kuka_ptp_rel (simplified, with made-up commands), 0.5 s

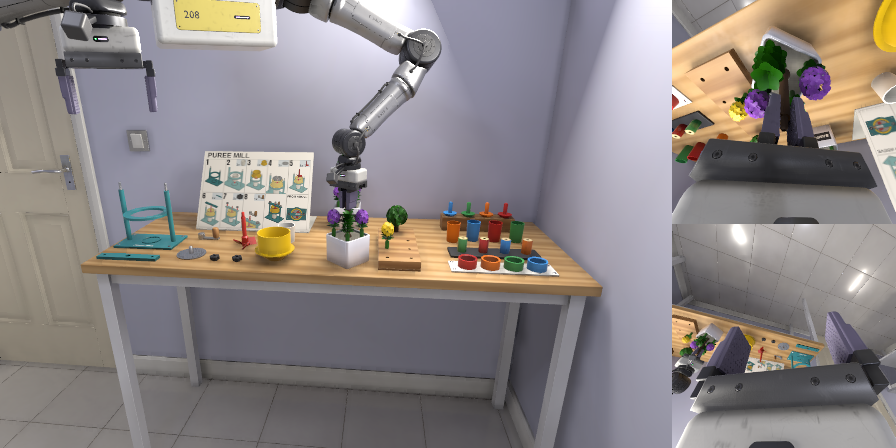R joints 61 43 -65 98 -110 97 -130, 534 -239 477, 0 0 -100, 0 -100 0, 94. L joints 48 55 -120 111 29 -49 -153, 228 294 179, 0 0 -100, -88 -48 0, 12. Torso joints 748. Base. Camera 1245 -190 503, -87 38 -32, 40 92 -1

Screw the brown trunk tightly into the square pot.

L: PTP_REL {A1 0.17, A2 -0.17, A3 -0.33, A4 -0.03, A5 -0.30, A6 0.00, A7 -1.33}
L: GRIP(28.2)
